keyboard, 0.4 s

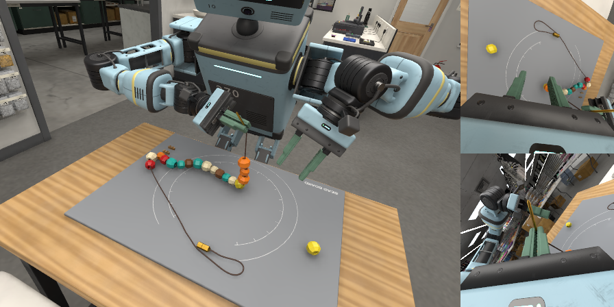R 64 276 529, 75 -2 -67, -50 64 -58, 4. L 168 303 420, -40 90 -14, -86 -32 40, 45. Base. Camera 475, 6 56 83, 99 -11 0

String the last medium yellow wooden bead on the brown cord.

R> a2 r1 s1 x3 L> d50 f70 s57 i11 q22 l16
